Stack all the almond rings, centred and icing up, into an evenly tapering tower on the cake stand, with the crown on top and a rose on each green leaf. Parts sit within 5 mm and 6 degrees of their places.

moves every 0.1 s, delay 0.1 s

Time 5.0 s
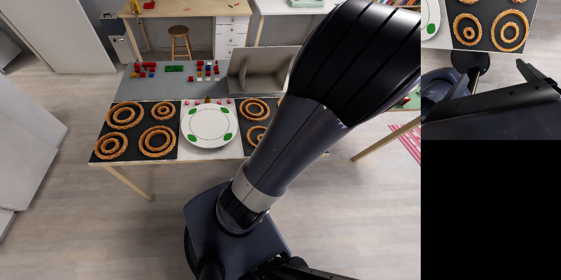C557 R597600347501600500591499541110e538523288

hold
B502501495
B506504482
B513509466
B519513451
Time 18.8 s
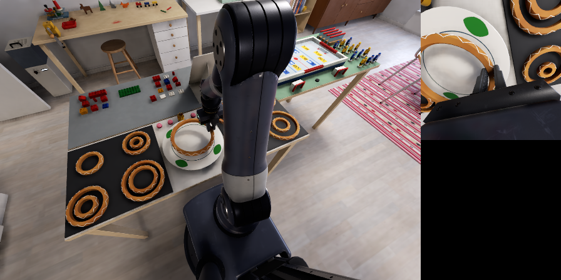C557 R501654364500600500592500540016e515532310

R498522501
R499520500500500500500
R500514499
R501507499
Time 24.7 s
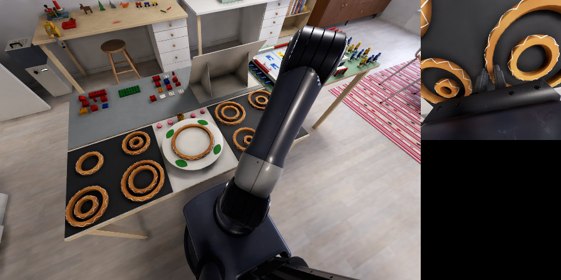C557 R575673376500600500592500540016e551548329

R499500500
hold
hold
R500492499
R500484499
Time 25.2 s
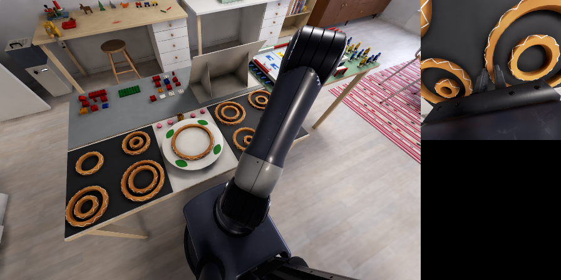C557 R575673377500600499592500540016e551548329

R500479500
R500477500
R500479500
R500483500
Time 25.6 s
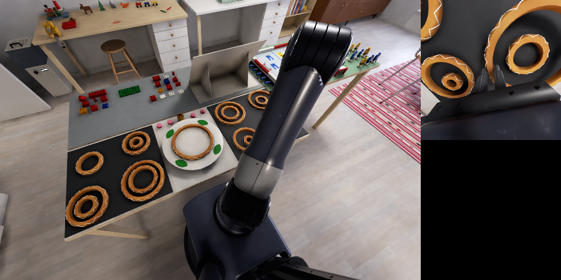C557 R575665376500600499592500540016e549544325

R500490500
hold
hold
hold
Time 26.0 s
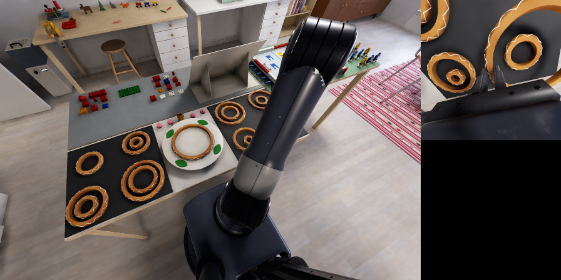C557 R575660377500600499592500540016e548542323

R490499496501501500500
R479499493
R467498491
R459498489
R453498487
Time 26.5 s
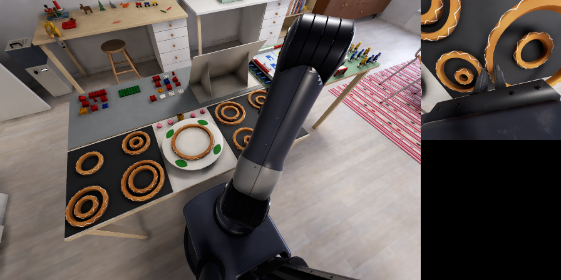C557 R567660374500600500592500540016e543540321

R451498486
R450497486
R450497486
R450498486
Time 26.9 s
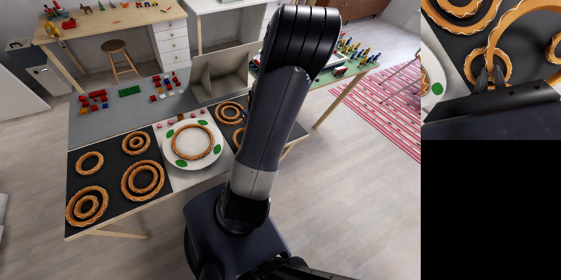C557 R545659369500600500592500539016e533535316

R451498486
R451498486
R451498486500500500500
R451498487
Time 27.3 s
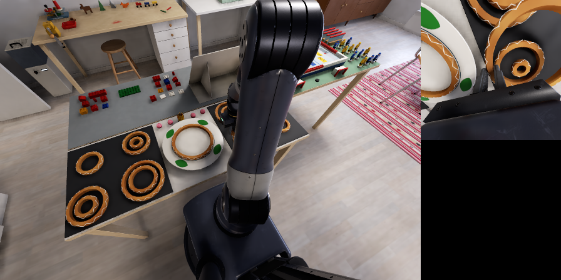C557 R523659363500600500592500540016e523532311

R451499487
R450499487
R450498487
R451498487
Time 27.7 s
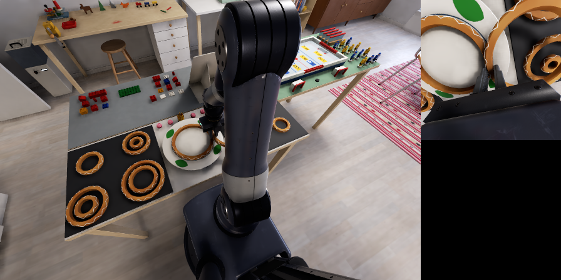C557 R501658357500600500592500539016e515531308

R451499487
R451499488500500500500
R450499488
R455499489
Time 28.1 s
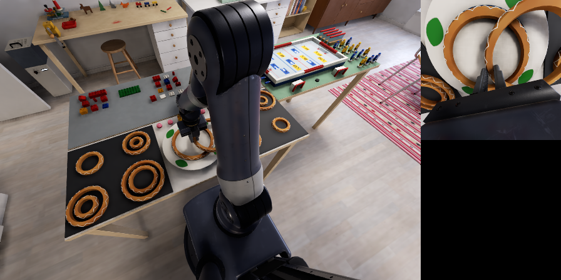C557 R479658351500600500592500539016e506532306

R462498491
R472498494
R482499495
R491500498
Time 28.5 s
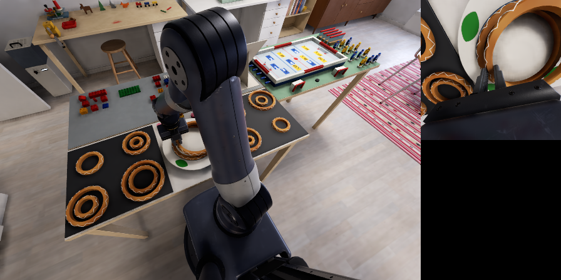C557 R462658347500600500592500539016e498534305

hold
hold
hold
hold
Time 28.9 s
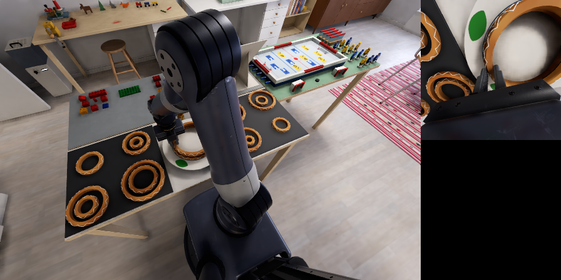C557 R460658346500600500592500539016e497534305

hold
R502499500
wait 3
R500501499501499500500
R499504499
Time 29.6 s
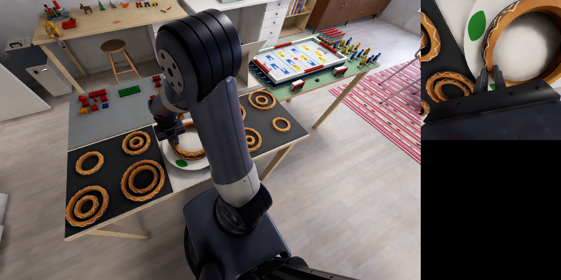C557 R460658346500600500592500539016e497534305

R500505499500499499500
R500504500
hold
hold
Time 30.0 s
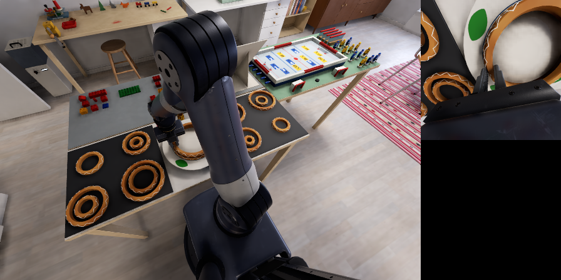C557 R460660346500600500591500541016e495535306

hold
R501500500500500500507
hold
hold
R501499499
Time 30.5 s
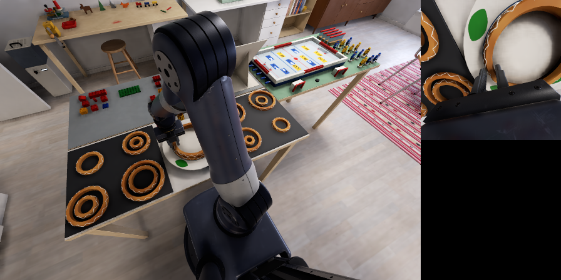C557 R459660346500600500591500541023e495535306

hold
hold
hold
R501489500
R500480498
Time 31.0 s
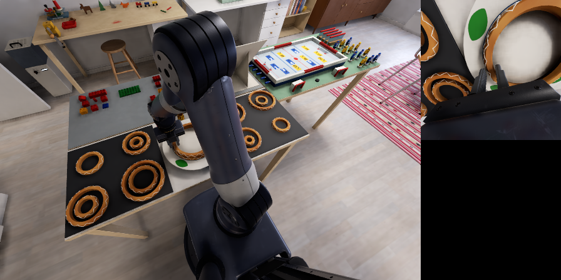C557 R460660346501600500591499541023e495535306

R492484486500496500500
R484496473500491500500
R479504465500486500500
R478507464499484501500
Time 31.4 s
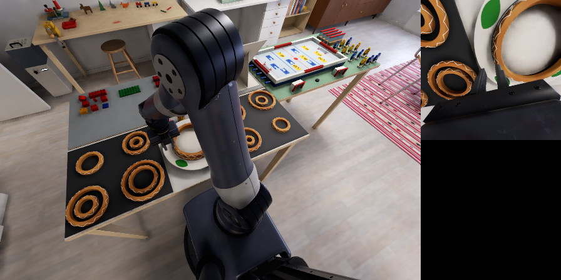C557 R454655338500600501587499549023e497533301

R478508463499483501500
R478508464500483500500
R478509463500482500500
R478509463499482500500
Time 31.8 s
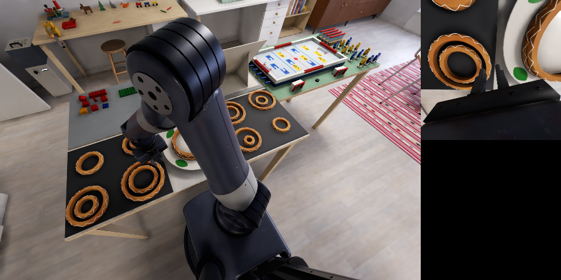C557 R444659322500600501571499570023e491533295

R478508464499483501500
R478508464499483501500
R478508464499482500500
R478508464500482500500
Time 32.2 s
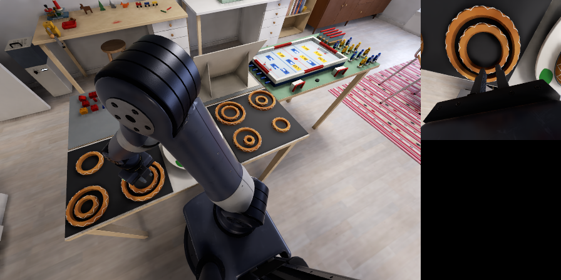C557 R434663306500600500550500586023e484536290

R480508467500483501500
R483506473499484501500
R488504480499486500500
R492503486499490500500
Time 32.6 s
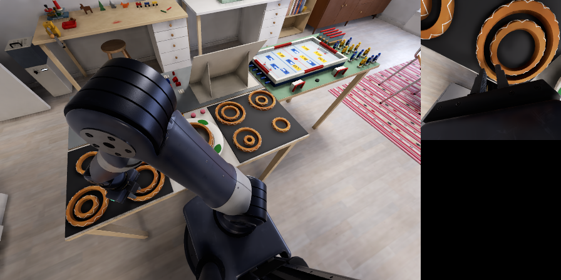C557 R426666292500600500527500596023e476539284

hold
R500500499500499501500
hold
hold
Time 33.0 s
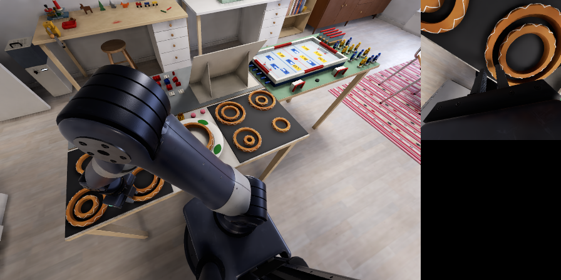C557 R424667290500600500520500598023e474540282

hold
R500501500
R499504500
R499505500
R500505500
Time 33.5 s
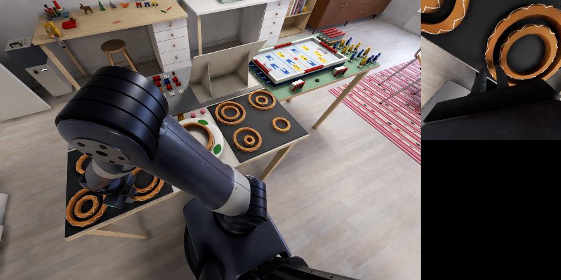C557 R423668290500600500520500598023e474540282

R500505500500499500500
R500505500
R501505500500500500500
R501505500
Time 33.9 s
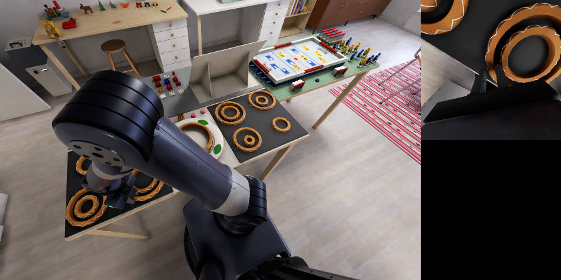C557 R423670290500600500519500598023e472542283

R501505500
R501505500
R501503500
hold
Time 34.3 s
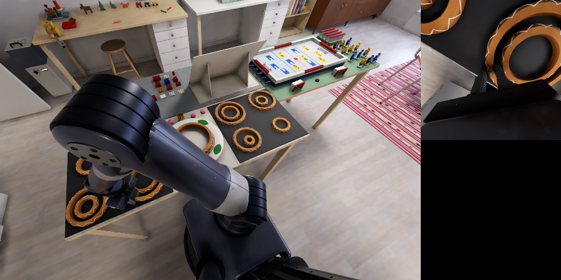C557 R423673290500600500520500598023e470543283

R501499500500500500497
hold
hold
R500500500500500500497
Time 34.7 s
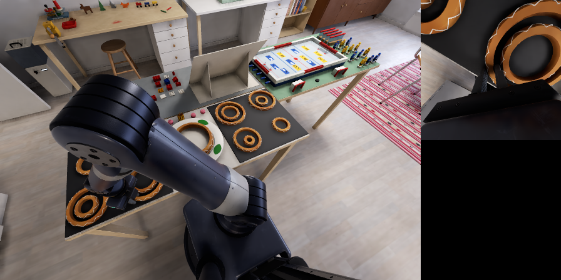C557 R423673289500600500520500598020e470543283

hold
R501499500500500500497
hold
R501500500500500500497
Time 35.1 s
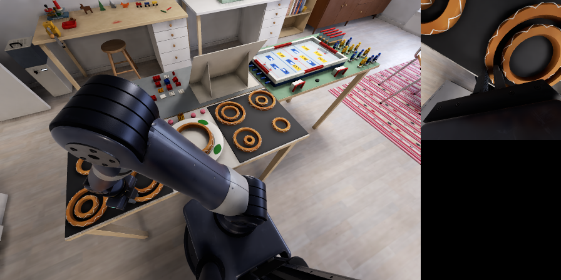C557 R423673289500600500520500598014e470543283

hold
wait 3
R501492501
R501484501
R501478500
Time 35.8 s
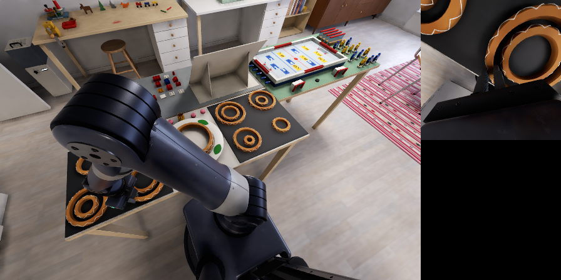C557 R423671290500600500520500598014e471543283

R501477500500500501500
R501479500
R501483500
R500491500
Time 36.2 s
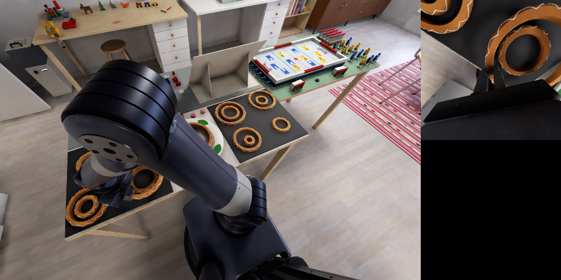C557 R423662290499600500520501598014e477538282

hold
hold
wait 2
R508495506
R515492513
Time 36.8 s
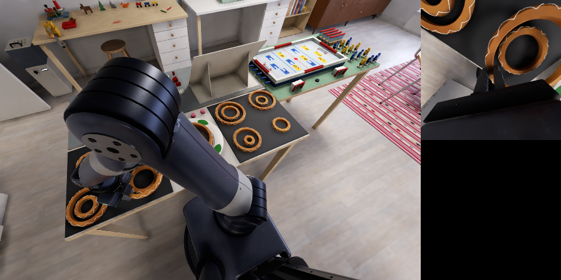C557 R423660289500600500520501598014e478537282

R523489521
R530488526
R534490530
R536494532
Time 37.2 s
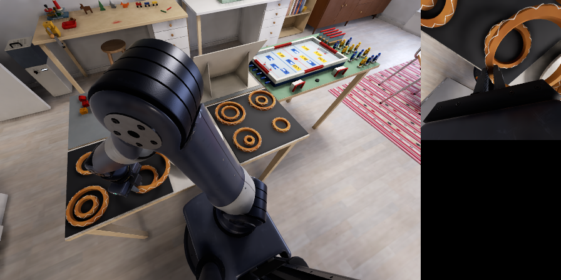C557 R433656298499600499520501598014e487533285

R537497533
R537498532
R538499533
R538499533
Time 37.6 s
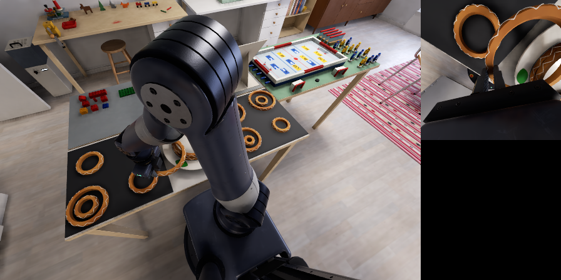C557 R448655312499600499520501598014e497530289

R537498533
R537498533
R533499529
R529499525
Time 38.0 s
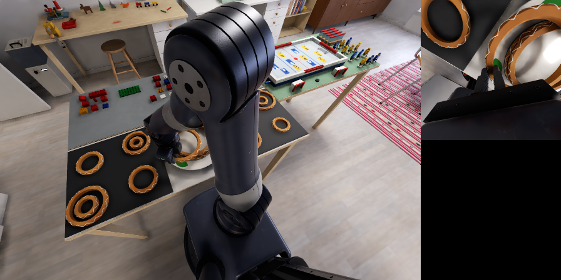C557 R464654327499600499520501598014e504529293

R521499519501500499500
R514499513
R507499507
hold
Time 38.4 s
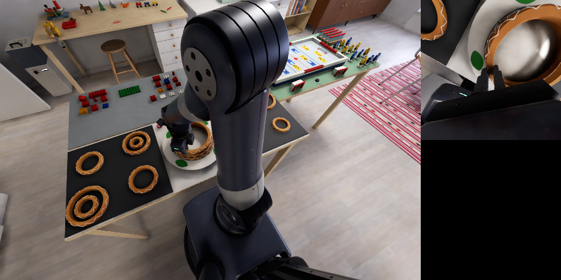C557 R474654335500600500520500598014e507528295

hold
hold
hold
R501506500
R500511499
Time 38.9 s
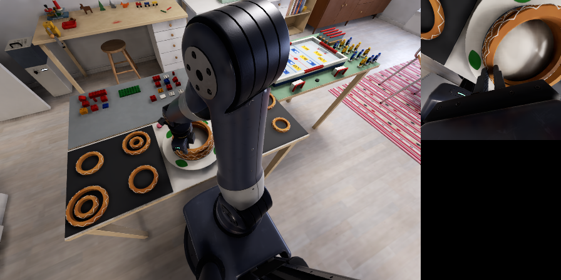C557 R474654336500600500520500598014e507528295

R500510500
R501505500
R501502500
hold
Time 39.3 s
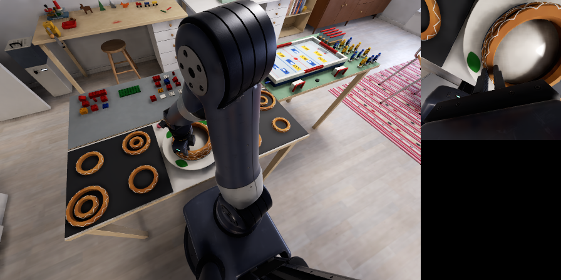C557 R474658336500600500520500598014e505530298

hold
R500500500500500501510
hold
R501500500500500500500
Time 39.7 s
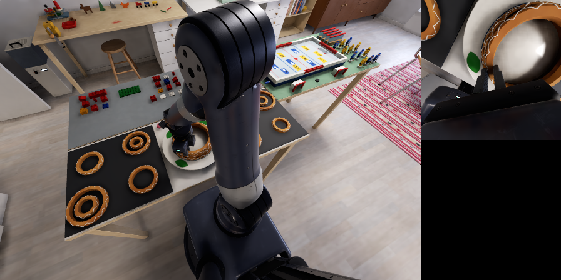C557 R474658336500600500520500598019e505530298

hold
hold
hold
R501489499
R502480502500501500500
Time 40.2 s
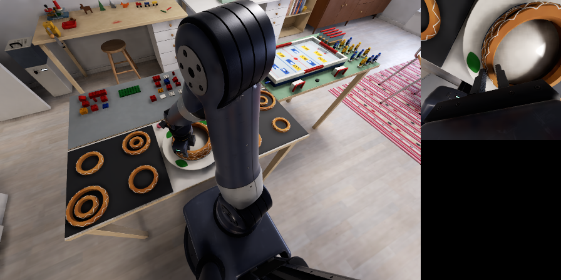C557 R474658336500600500520500598024e505530298

R510482517500505500500
R519489532500509500500
R523496540500513500500
R524500542500516500500
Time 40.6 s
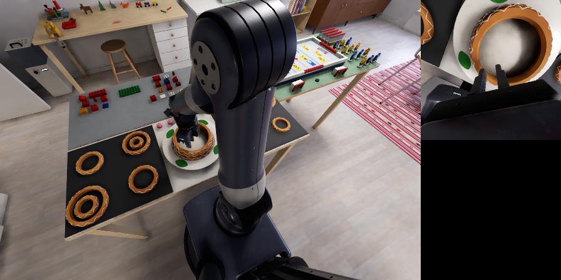C557 R480651345500600500529500596024e510528297

R525501543500518500500
R526501543500518500500
R526501543500518499500
R525502543500517499500
